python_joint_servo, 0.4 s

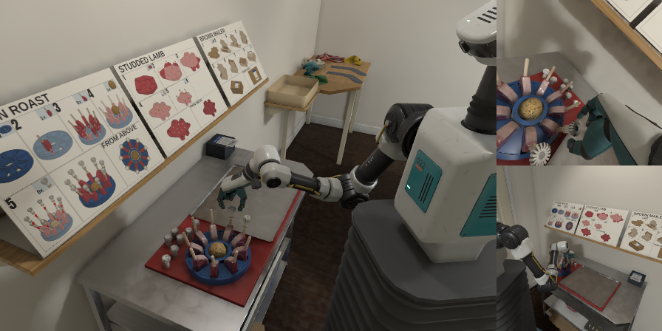R joints 2 22 116 9 -81 23, 448 -343 160, 2 0 -100, 97 -26 2, 26, tips 15 18 125, 15 75 126, 6 44 73, -10 40 64, -21 39 59. Torso joints 444. Base. Camera 507 515 884, -11 -83 -54, -99 11 3
arm.servo_j([0.043, 0.390, 2.016, 0.164, -1.411, 0.407])
arm.gripper.move(0.026)
arm.move_thumb(0.015, 0.018, 0.125)
arm.move_index(0.015, 0.075, 0.126)
arm.move_middle(0.006, 0.044, 0.073)
arm.move_ring(-0.010, 0.040, 0.064)
arm.move_little(-0.021, 0.039, 0.059)
torso.move(0.444)
base.move(0.000, 0.000, 0.000)

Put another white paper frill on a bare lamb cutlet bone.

arm.servo_j([0.156, 0.477, 1.921, 0.340, -1.415, 0.267])
arm.move_index(0.015, 0.076, 0.126)
arm.move_middle(0.006, 0.044, 0.074)
arm.move_ring(-0.010, 0.040, 0.066)
arm.move_little(-0.021, 0.039, 0.060)
